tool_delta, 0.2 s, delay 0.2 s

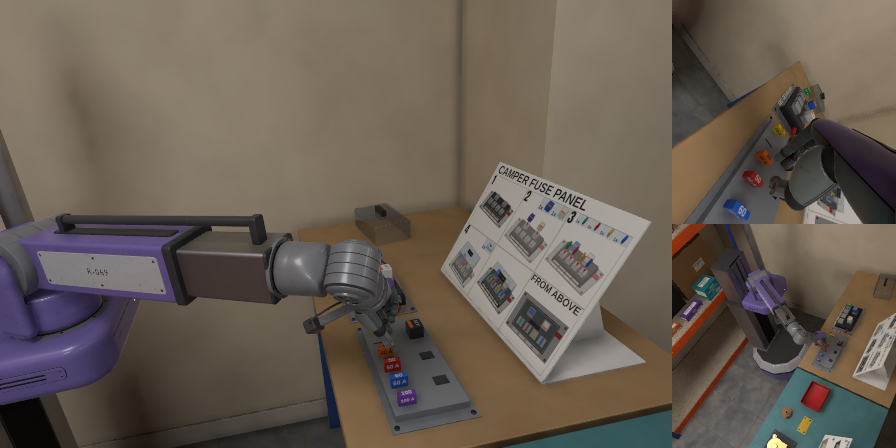R 42 447 613, 38 92 6, -16 -1 99, 18, tips 15 32 122, 24 64 123, 7 64 123, -9 31 78, -18 32 70. Base. Camera 530, -3 36 93, 100 9 0

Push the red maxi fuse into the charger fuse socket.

R503489506501500500501t500500499m501501500r500500499l500500500 B500500500
